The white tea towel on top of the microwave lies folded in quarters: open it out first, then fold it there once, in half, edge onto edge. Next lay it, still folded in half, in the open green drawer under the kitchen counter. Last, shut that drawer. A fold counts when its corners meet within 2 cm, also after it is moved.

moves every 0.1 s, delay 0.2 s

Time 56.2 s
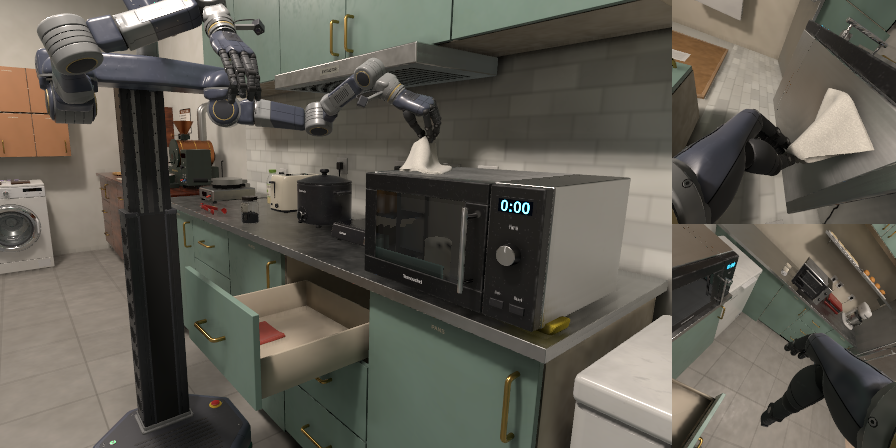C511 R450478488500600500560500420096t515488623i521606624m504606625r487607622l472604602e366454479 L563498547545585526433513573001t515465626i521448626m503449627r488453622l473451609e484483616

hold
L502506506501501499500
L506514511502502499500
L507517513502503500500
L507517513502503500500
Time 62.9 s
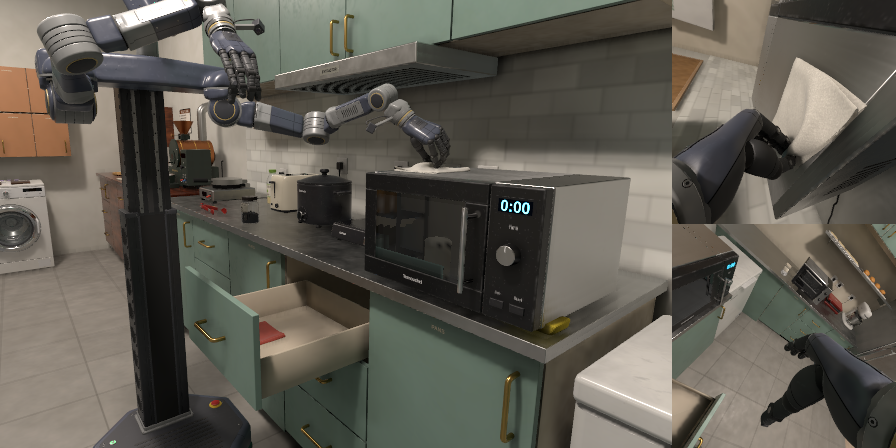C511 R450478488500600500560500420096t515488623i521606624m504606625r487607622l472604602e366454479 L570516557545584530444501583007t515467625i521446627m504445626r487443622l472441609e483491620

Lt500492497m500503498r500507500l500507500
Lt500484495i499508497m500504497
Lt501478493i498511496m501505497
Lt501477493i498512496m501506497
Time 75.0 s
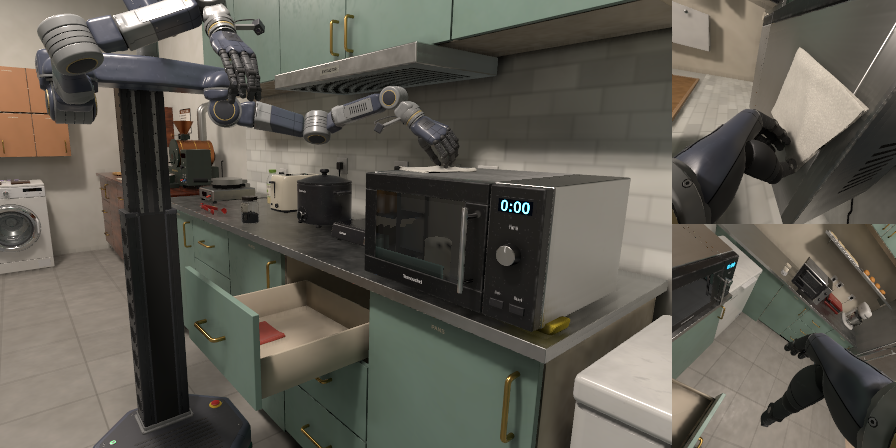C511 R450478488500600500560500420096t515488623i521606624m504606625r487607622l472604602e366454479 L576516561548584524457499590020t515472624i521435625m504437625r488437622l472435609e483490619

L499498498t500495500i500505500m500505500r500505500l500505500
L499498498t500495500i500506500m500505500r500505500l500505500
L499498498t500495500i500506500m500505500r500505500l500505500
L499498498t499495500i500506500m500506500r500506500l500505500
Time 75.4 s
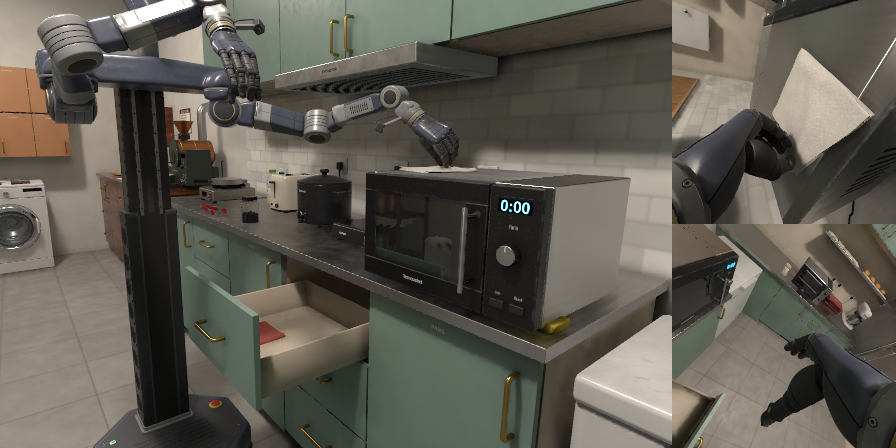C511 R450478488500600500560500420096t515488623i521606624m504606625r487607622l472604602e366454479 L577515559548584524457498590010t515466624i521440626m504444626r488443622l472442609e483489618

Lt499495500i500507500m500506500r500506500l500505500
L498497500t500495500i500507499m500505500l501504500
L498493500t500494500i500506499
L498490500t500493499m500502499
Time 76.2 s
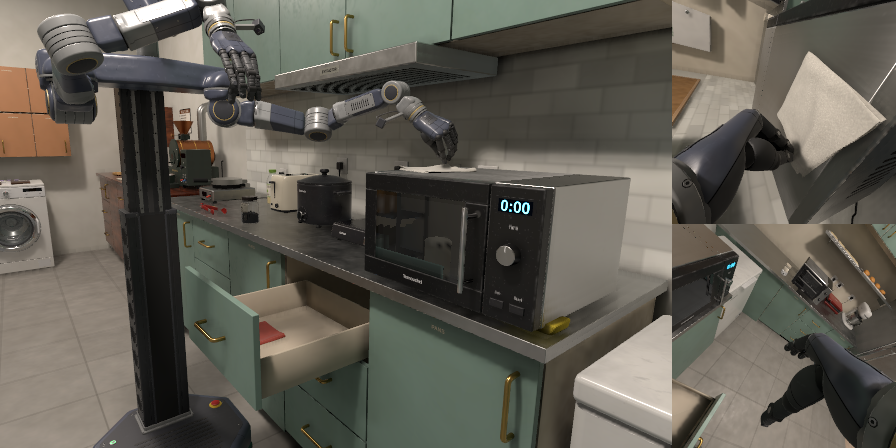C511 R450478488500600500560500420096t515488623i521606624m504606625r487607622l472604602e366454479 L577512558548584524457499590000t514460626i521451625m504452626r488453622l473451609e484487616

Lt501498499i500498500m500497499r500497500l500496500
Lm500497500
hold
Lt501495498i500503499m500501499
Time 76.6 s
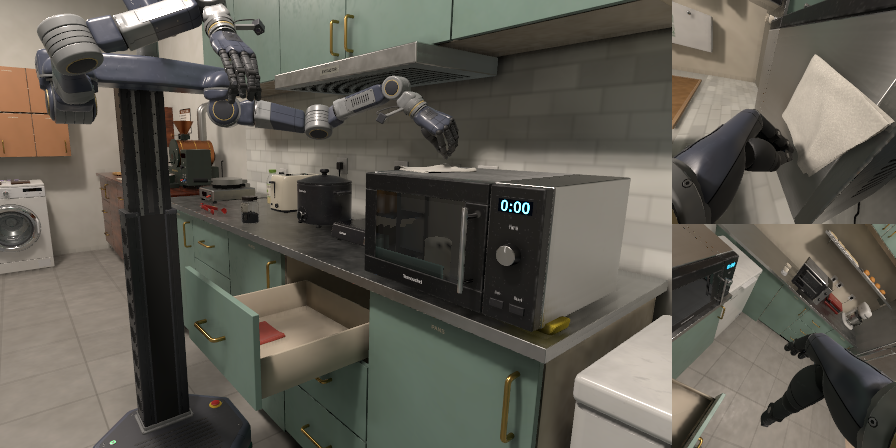C511 R450478488500600500560500420096t515488623i521606624m504606625r487607622l472604602e366454479 L577509558548584524457499590000t514458625i521450626m504452626r488452622l473450609e484486615

Lm500501499
Lt501494498i499504499
Lt501497499i499501499m500499500r500498500l500498500
L497499502t500507501i500492501m500491501r499491500l498490501
L497499503t500519501i501482501m500485501r499480500l499483501
L496499504t501523500i500480500m500483500r500478500l500482500
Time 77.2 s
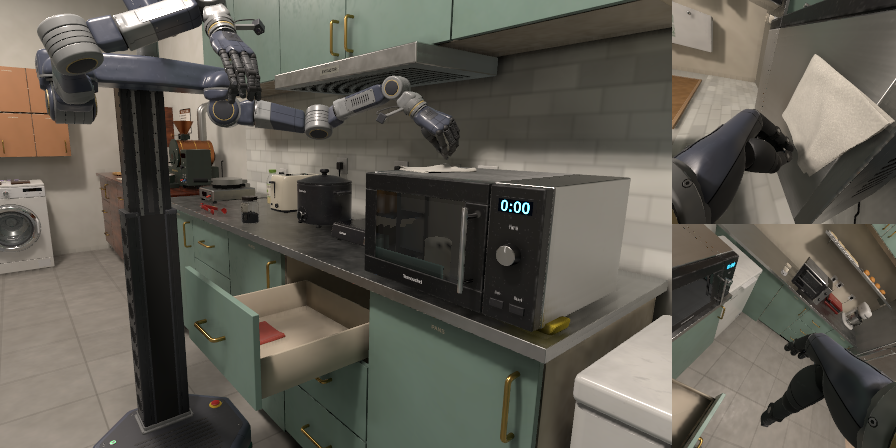C511 R450478488500600500560500420096t515488623i521606624m504606625r487607622l472604602e366454479 L577509558548584524457499590000t514457624i521448626m504449625r488449622l472447609e484486615

L496499505499500499500i499486499m500485500r501486500l501489499
L496500505t500507499i499493499l501492499e498500507
L496501505499500500500t500502500m500495500
L496500504499500500500
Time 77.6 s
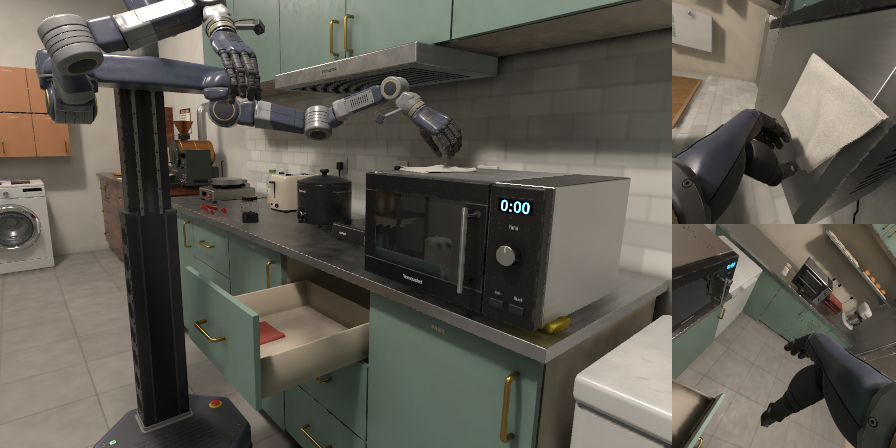C511 R450478488500600500560500420096t515488623i521606624m504606625r487607622l472604602e366454479 L576510560549584524457500590037t515480624i521427626m504429626r488426622l472427610e484486619

L496502504
L497503503499500499500
L497504503
L497505503
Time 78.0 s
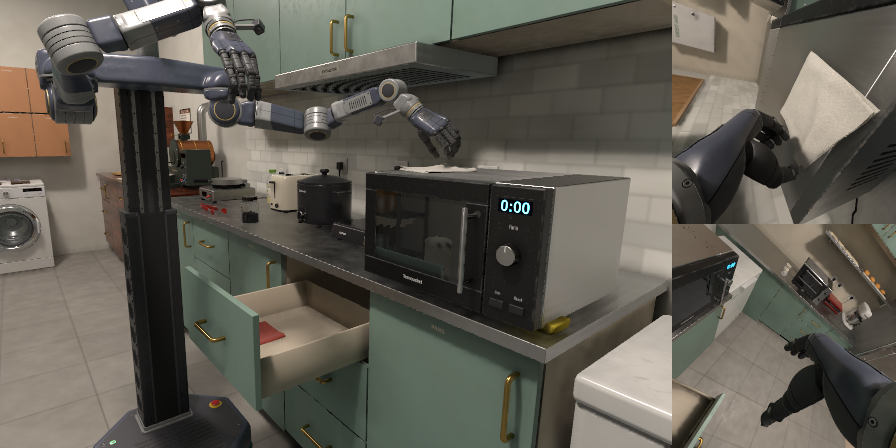C511 R450478488500600500560500420096t515488623i521606624m504606625r487607622l472604602e366454479 L576510561549584523457500590040t515481624i521426625m504426626r488426622l472423609e483487620

L497506502
L497507501
L498507501
L498505500
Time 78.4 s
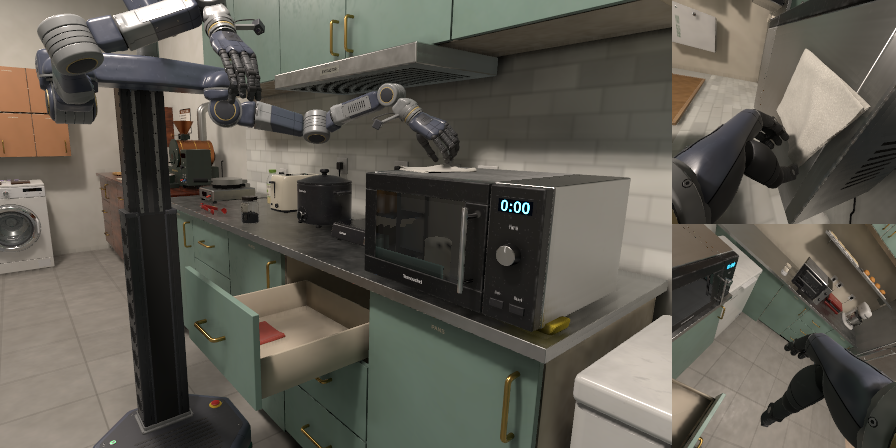C511 R450478488500600500560500420096t515488623i521606624m504606625r487607622l472604602e366454479 L575513562550584522457501590040t515481625i521426625m504426626r488426622l472423609e482489622

L498502500
L498500500
hold
hold
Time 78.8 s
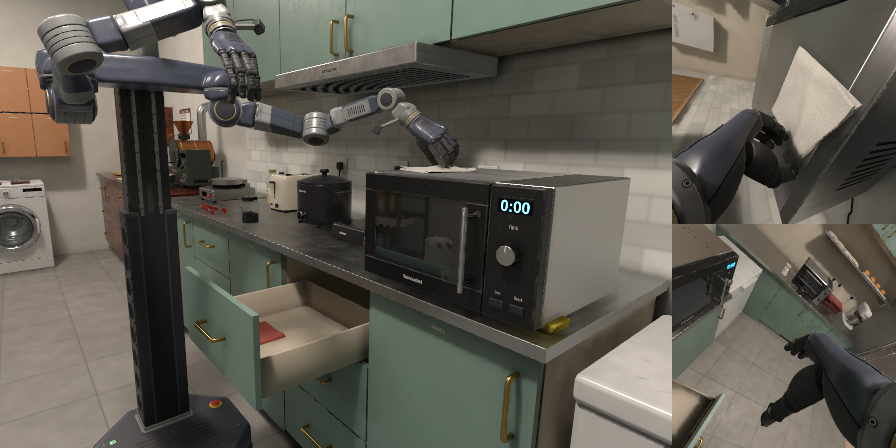C511 R450478488500600500560500420096t515488623i521606624m504606625r487607622l472604602e366454479 L575516562550584522457501590040t515481625i521426625m504426626r488426622l472423609e482491622

L499500499t500494500i500507500m500508500r500506500l500507500
L500500497i500511500m500511500l500511500
L499499496t500494500i500505500m500506500r500506500l500505500
L499499497t500495500i501505500m500504500r500506500l500504500
L499500498t500495500
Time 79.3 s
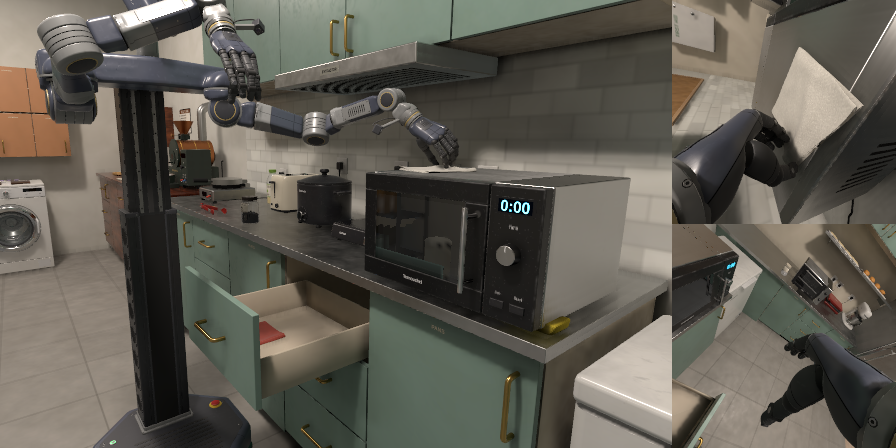C511 R450478488500600500560500420096t515488623i521606624m504606625r487607622l472604602e366454479 L576516561550584522457502590029t515476625i520432626m504433626r488430622l472430609e482491621

L499499498t500498500i500501500r500506500l500506500
L499500498t501491498i500505499m500504499r500507500l501507500
L499500498t501485496i500508498m500506498l501506500
Lr500504499l500504500
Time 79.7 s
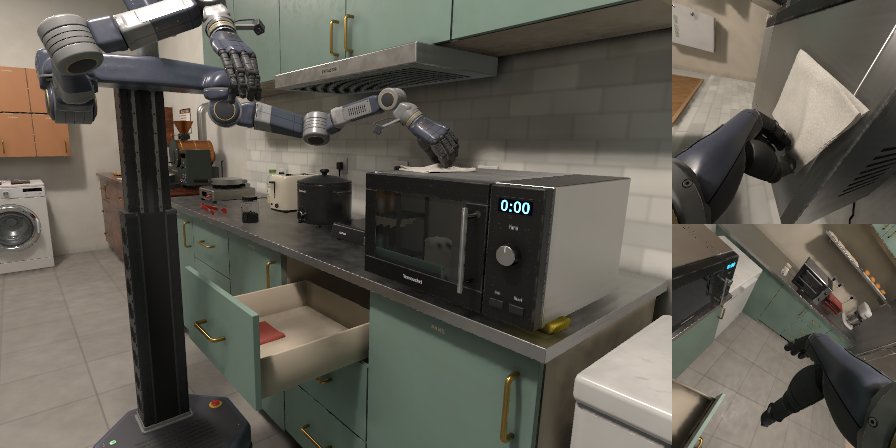C511 R450478488500600500560500420096t515488623i521606624m504606625r487607622l472604602e366454479 L576516560550584522457501590020t515471625i521437625m504436626r488437622l472435609e483491620

Lt500495498i500503499r500503499l500503500
Lt500501500i500501500m500501500
Lt500504502i500500501m500500501l500502500
Lt500504502i500499501
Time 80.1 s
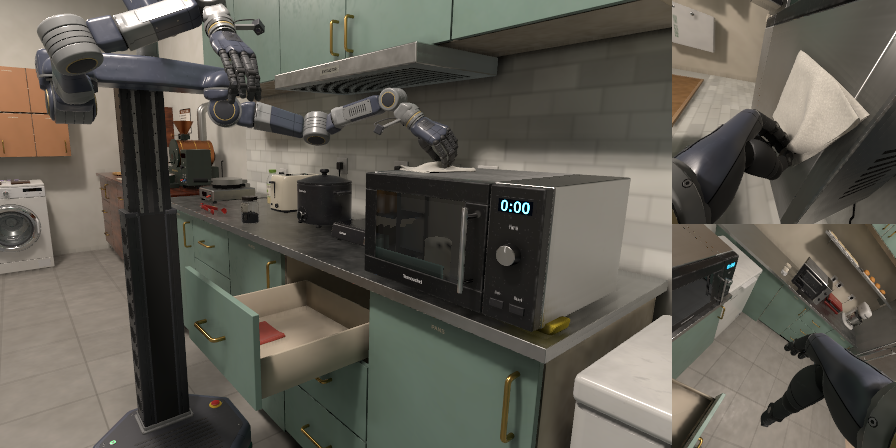C511 R450478488500600500560500420096t515488623i521606624m504606625r487607622l472604602e366454479 L576516560550584522457501590003t516460622i521442624m504442624r488444621l472442609e483491620

Lt500502501r500502500
Li500501500m500502500l500502500
Lt500498500
Lt500493498i500504499m500503499r500501500
Lt501487496i500507498m500504499r500501500
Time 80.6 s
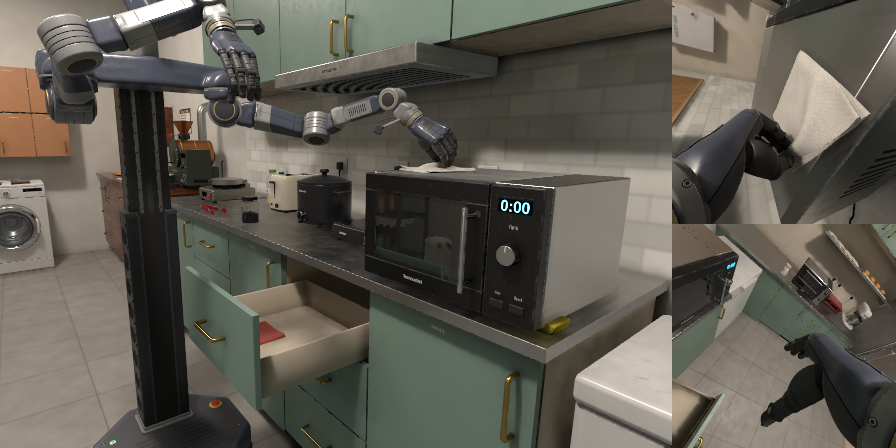C511 R450478488500600500560500420096t515488623i521606624m504606625r487607622l472604602e366454479 L576516560550584522457501590007t516464623i521442625m504442625r488446621l472444610e483491620

L499499501t501487495i500507497r500502500l500501500
Li499507498m500503499
L498498500m501503499l500502500
hold
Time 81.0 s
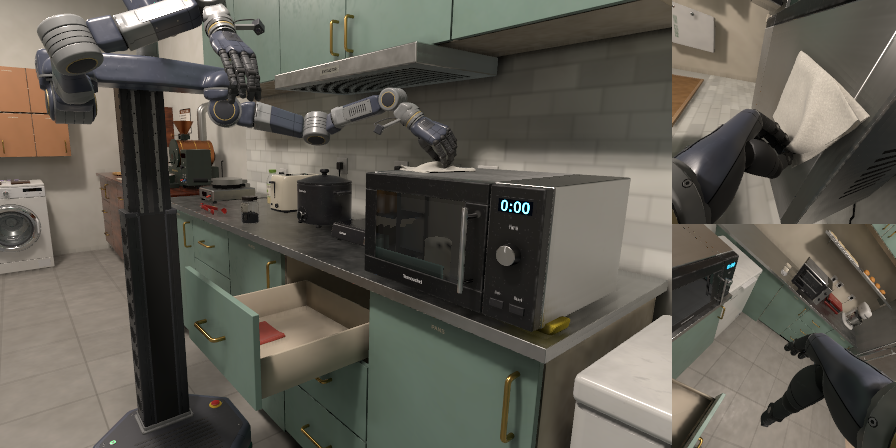C511 R450478488500600500560500420096t515488623i521606624m504606625r487607622l472604602e366454479 L576516560550584522457501590000t516459622i521444625m504445624r488447621l472445609e483491620

L498497500t501490497i500508497m500503499r500501500
L498496500
L498492500i500509497m500503499
L497488500t501489496m500504499r500501500l500501500
L496485499
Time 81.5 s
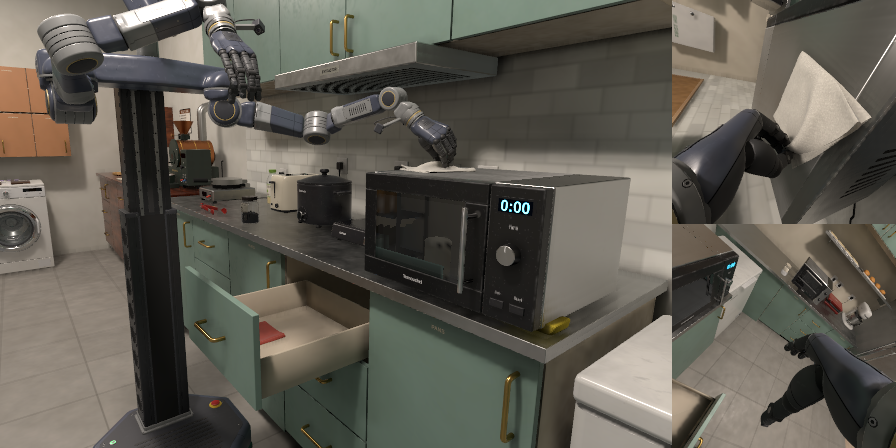C511 R450478488500600500560500420096t515488623i521606624m504606625r487607622l472604602e366454479 L576515560549584522457501590000t515458622i521444625m504446625r488449621l472447609e483490619

L496483498i499510497r500501500
L496481497m501504498r500501500l501501500
L496482496
L497488498t501488495r500501500l500501500
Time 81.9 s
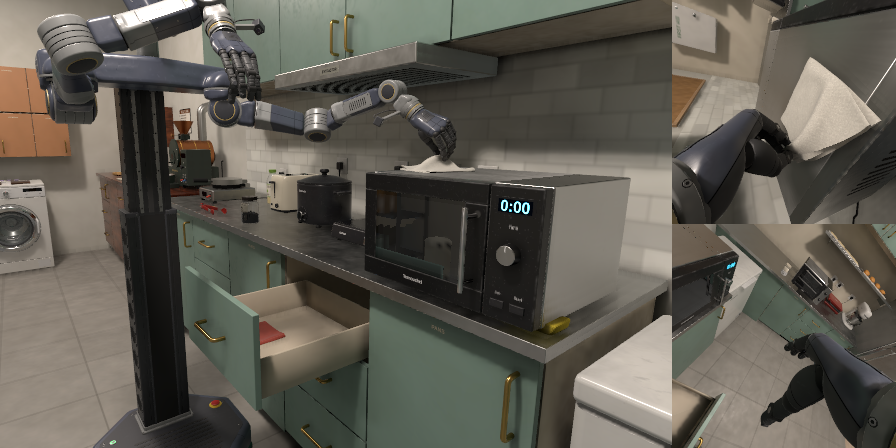C511 R450478488500600500560500420096t515488623i521606624m504606625r487607622l472604602e366454479 L576510559550584522457501590000t515458623i521444625m504447625r488450621l472448609e483488619

Lm500504498
hold
hold
Li499510496
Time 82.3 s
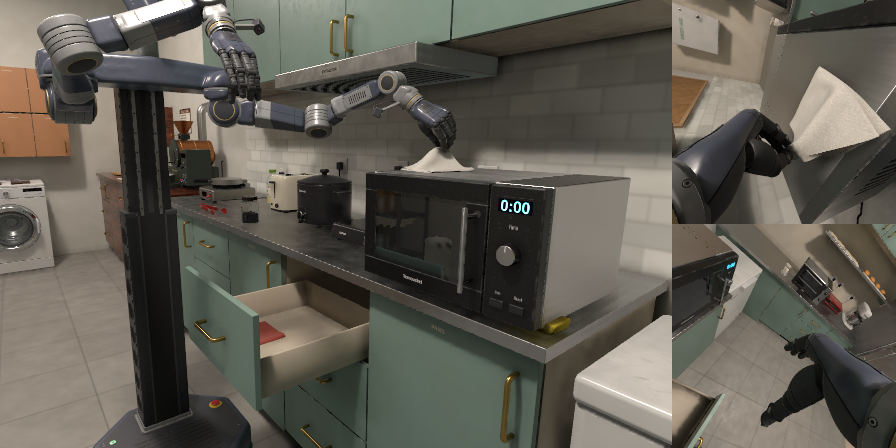C511 R450478488500600500560500420096t515488623i521606624m504606625r487607622l472604602e366454479 L575505558550584522457501590000t515458623i521445626m504447625r488451621l472449610e484485618

hold
L497499500
L492494497498495499500
L486489495496489499500e499495505
L482487496495486499500
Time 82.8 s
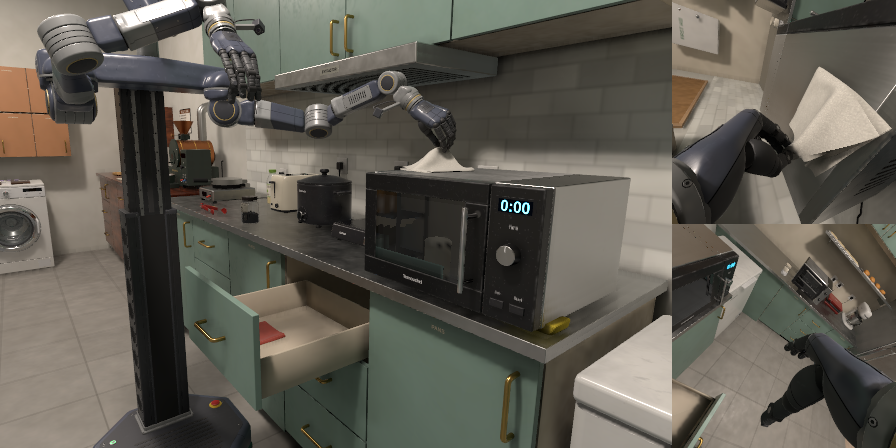C511 R450478488500600500560500420096t515488623i521606624m504606625r487607622l472604602e366454479 L575505558550584522457501590000t515458623i521445626m504447625r488451621l472449610e484485618

L481488498495486499500
L480491501496486499500
L479495505496487499500
L479496506496488499500
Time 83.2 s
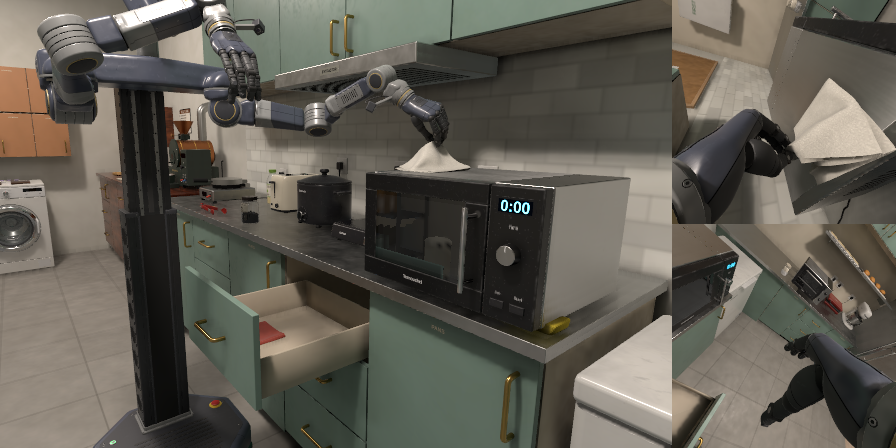C511 R450478488500600500560500420096t515488623i521606624m504606625r487607622l472604602e366454479 L567500556546585526439509579000t515458623i521445626m504447625r488451621l472449610e483483622

L479497507496488499500
L485497505498492499500
hold
hold
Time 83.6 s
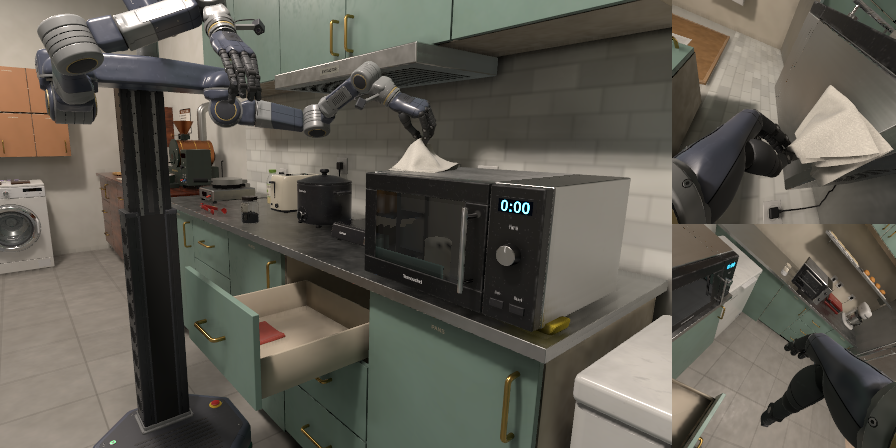C511 R450478488500600500560500420096t515488623i521606624m504606625r487607622l472604602e366454479 L560499559543586529427514567000t515458623i521445625m504447625r488451621l472449610e482485625

hold
hold
hold
hold
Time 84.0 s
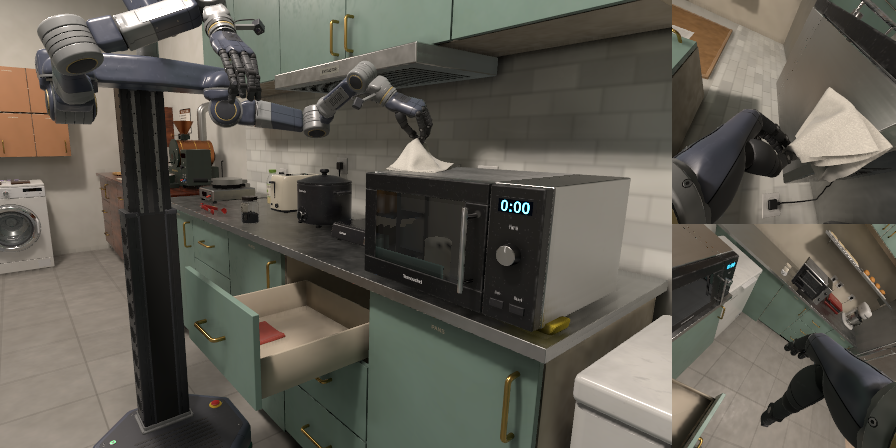C511 R450478488500600500560500420096t515488623i521606624m504606625r487607622l472604602e366454479 L559499559542586530425514565000t515458623i521445625m504447625r488451621l472449610e482485626

L501508496
L504518491e502507491
L506521489e502507490
L506520489e502508489
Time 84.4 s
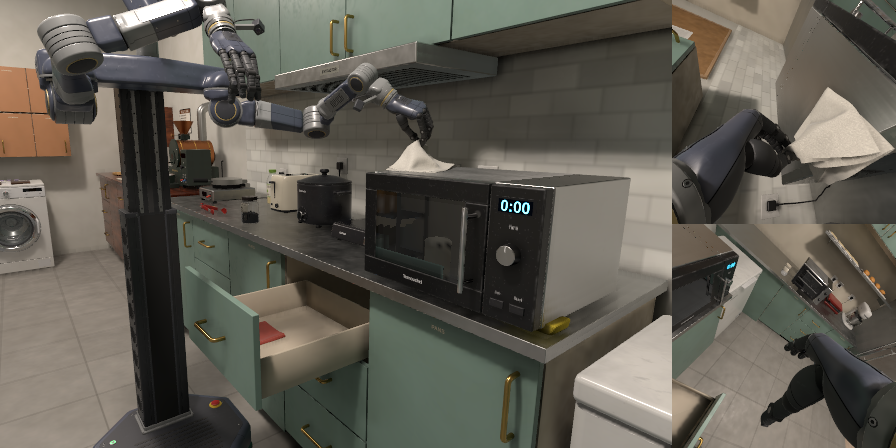C511 R450478488500600500560500420096t515488623i521606624m504606625r487607622l472604602e366454479 L560502558542586530425514565000t515458623i521445625m504447625r488451621l472449610e482485625

L506520490e502508489
L505518490
L502511495
hold
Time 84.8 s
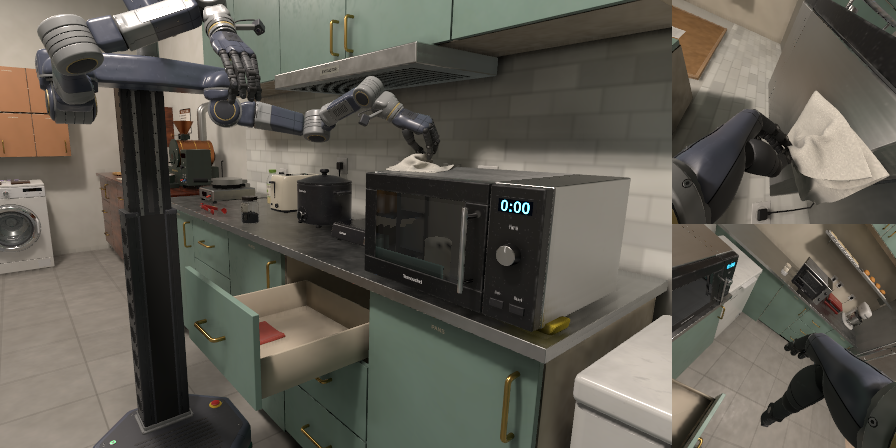C511 R450478488500600500560500420096t515488623i521606624m504606625r487607622l472604602e366454479 L563511553542586530425514565000t515458623i521445625m504447625r488451621l472449610e483489621

hold
hold
hold
hold
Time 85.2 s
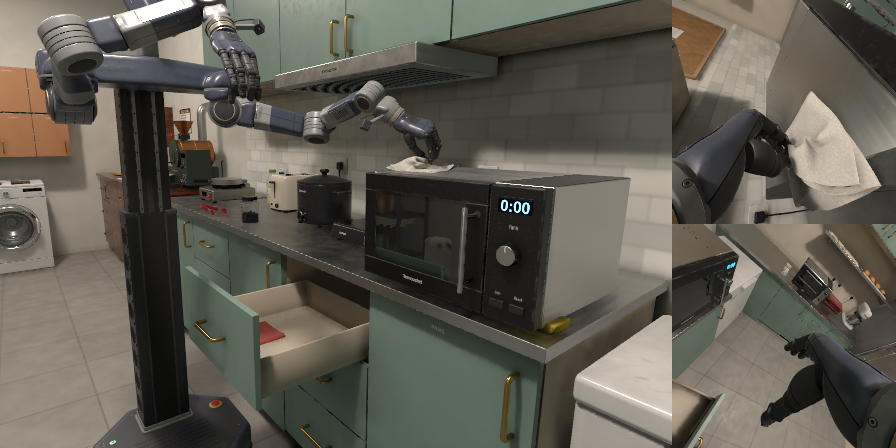C511 R450478488500600500560500420096t515488623i521606624m504606625r487607622l472604602e366454479 L564513552542586530425514565000t515458623i521445625m504447625r488451621l472449610e483490620

L499498500t501491497i500506497m500501499r499497501l500497500
L499498500t500506501i500493500m500489501r499490501l498488502
Lt500524502i500479501m500479501r499472501l499474501
L498497500t500530502i500475500m500476500r500470500l501473499
L498491501m500482500r501480499l502482498
L497484502r501492499l502491498
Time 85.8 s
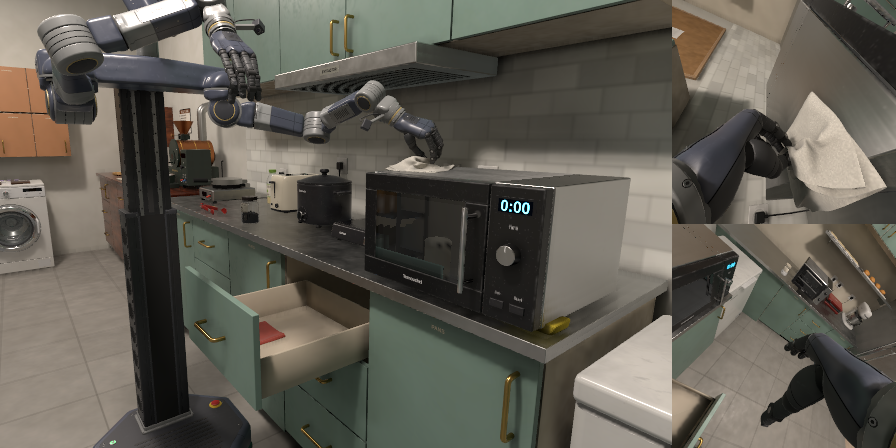C511 R450478488500600500560500420096t515488623i521606624m504606625r487607622l472604602e366454479 L564513552542586530425514565015t515466624i521436626m504436626r487438623l470435611e483490619

L496482503
L496483504499500500500l500498500
L495485508495502500500
L493488512492505499500
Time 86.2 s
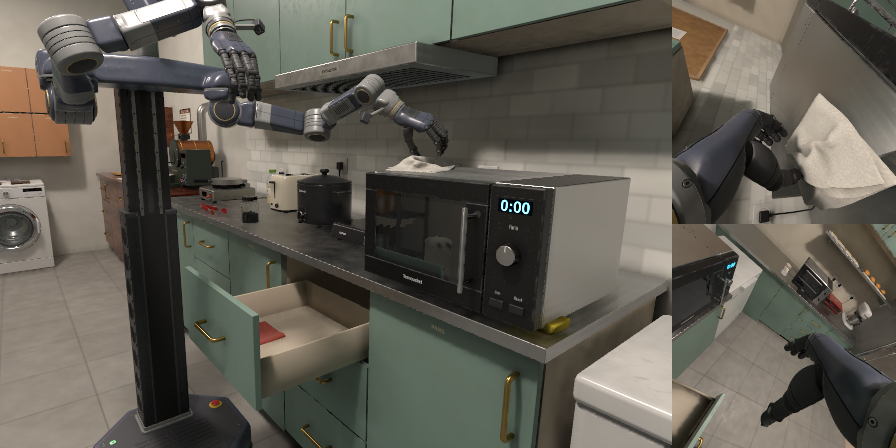C511 R450478488500600500560500420096t515488623i521606624m504606625r487607622l472604602e366454479 L564508553542586530425514565054t515488625i521418625m504418626r488418622l473416609e483488620

L492493517489507499500e489513527
L491497519486508499500e485519530
L491499520485509498500e482524529
L491500520485510498500e480526526
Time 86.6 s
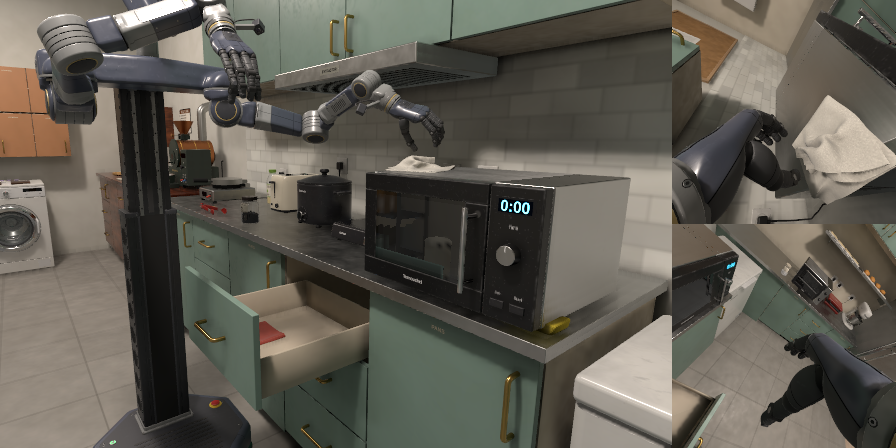C511 R450478488500600500560500420096t515488623i521606624m504606625r487607622l472604602e366454479 L561503557544588517430522568055t515488625i521418625m504418626r488418622l472415609e480490628

L491500520485509499500
L491500519485509499500
L491501518485509499500
L491504519485509499500
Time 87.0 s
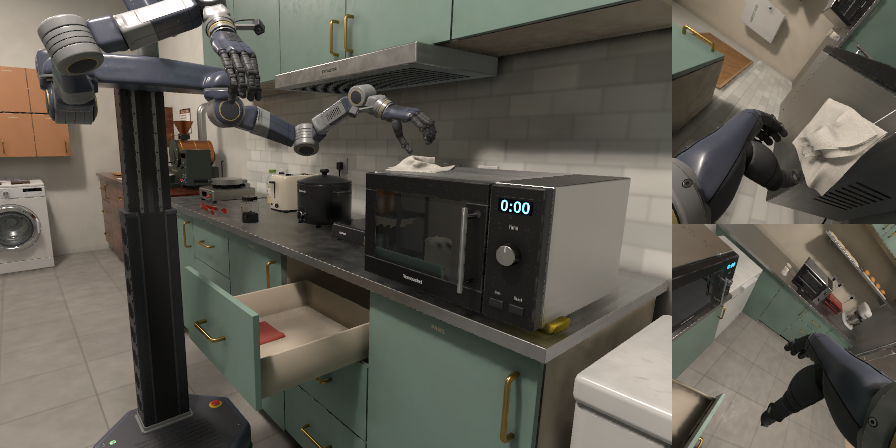C511 R450478488500600500560500420096t515488623i521606624m504606625r487607622l472604602e366455479 L558503565547588490441540570055t515488625i521418625m504418626r488418622l472416609e471501640

L491509520486509498500
L490514521486509498500
L489520520486508499500
L489525518487508499500
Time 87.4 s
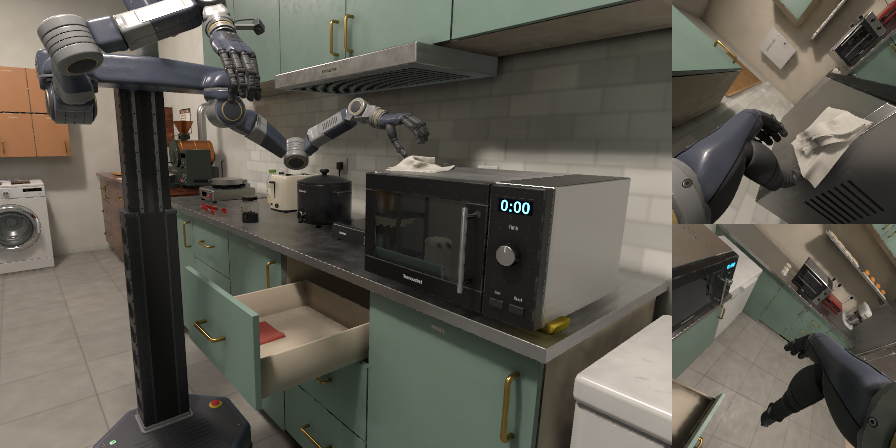C511 R450478488500600500560500420096t515488623i521606624m504606625r487607622l472604602e366455479 L555505572546581464451557566055t515488625i521418625m504418626r488418622l472416609e461514644

L489527517488508498500e483524490
L490526515489507498500
L494515510493505499500
L497504503498502500500
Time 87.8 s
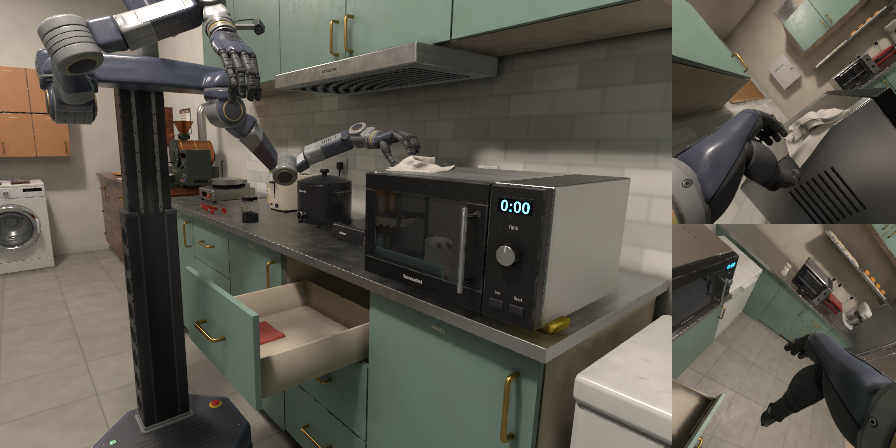C511 R450478488500600500560500420096t515488623i521606624m504606625r487607622l472604602e366454479 L551515580543570443461571558055t515488625i521418625m504418626r488418622l472416609e451528641

hold
hold
L503503494496501497500
L509508487491502494500
